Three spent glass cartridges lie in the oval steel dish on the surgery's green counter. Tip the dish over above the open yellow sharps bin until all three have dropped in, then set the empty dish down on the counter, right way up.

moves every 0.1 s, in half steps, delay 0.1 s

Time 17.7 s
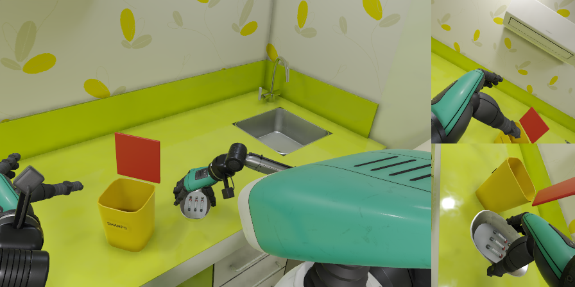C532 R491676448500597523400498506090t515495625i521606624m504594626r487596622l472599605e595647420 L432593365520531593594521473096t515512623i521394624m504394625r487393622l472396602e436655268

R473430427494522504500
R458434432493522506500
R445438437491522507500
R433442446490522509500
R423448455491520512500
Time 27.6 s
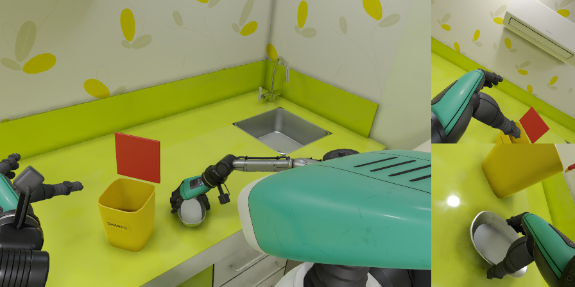C532 R486701468497597525401500488096t514489623i520606624m504594626r487598622l472598606e583630427 L432593365520531593594521473096t515512623i521394624m504394625r487393622l472396602e435655268

Rt501500500i500503499m500503500r500503500l500503498
Rt501498500i500507497m500507500r500507500l499507496
Rt501495498i500509495m500513498r500510498l500505497
Ri501507495r500508498l500505497
Rt501497498i501503497m500507498
Ri500498500
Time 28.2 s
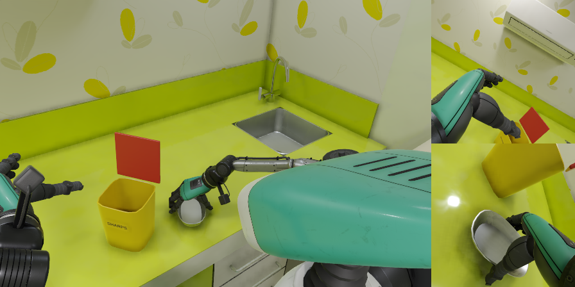C532 R486702468497597525401500488096t515482621i521614620m504608624r487609620l473601604e583630427 L432593365520531593594521473096t515512623i521394624m504394625r487393622l472396602e435655268

Rt501500499i500497502r500501500
R501498498t501500499i500496503
R501486498t500502500i500496502
R503472497t499502501e507480503
R509454493
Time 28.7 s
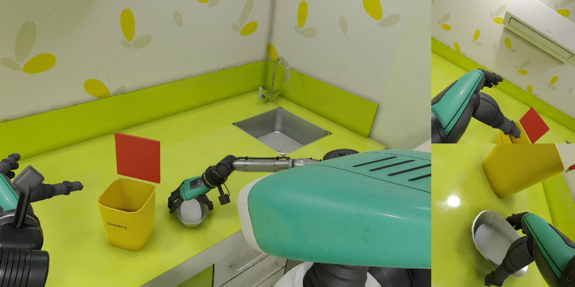C532 R486700468497597525401500487096t515483620i521609622m504610624r487610620l473602604e584628427 L432593365520531593594521473096t515512623i521394624m504394625r487393622l472396602e436655268

R515442489501500503500t500501501
R526434484512500509500
R539430479521500517500l500502499
R553428474525500523500
R566430470525500523500l500503498
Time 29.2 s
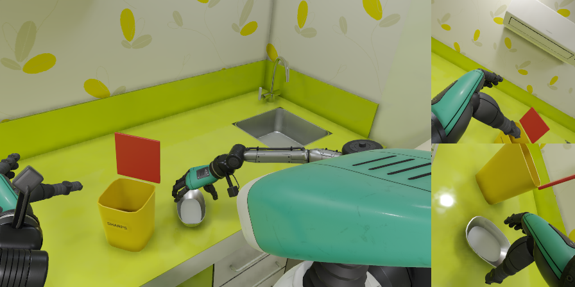C532 R493684464489593535401493487096t515485621i521608623m504610624r487610620l473603603e602621425 L431593366520531593594521473096t515512623i521394624m504394625r487393622l472396602e436655268

R571436468524500520500l499504498
R570442470522498520500
R564454474518498516500l499504498
R555468481513500511500l500501499
R532484489
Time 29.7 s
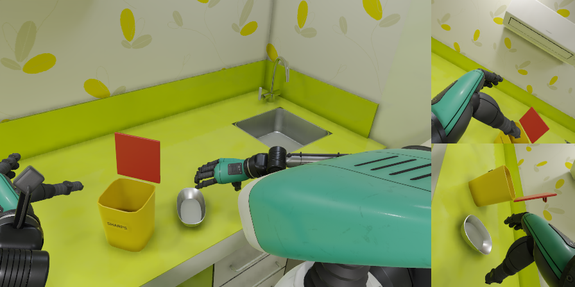C532 R510668457473581553404478484096t515485621i521608623m504610624r487610620l472607600e626619413 L432593365520531593594521473096t515512623i521394624m504394625r487393622l472396602e436655268

R510494497502500501500l499502498
R499500502
Rl499504498
hold
hold
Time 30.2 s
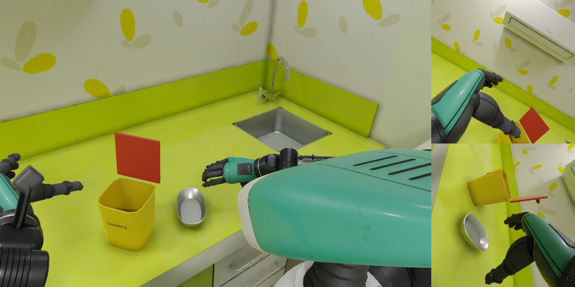C532 R512667457472579554404477483096t515485621i521608623m504610624r487610620l472607600e628619412 L431593366520531593594521473096t515512623i521394624m504394625r487393622l472396602e436655268

Rl500499500
Rl500499500
hold
hold
hold
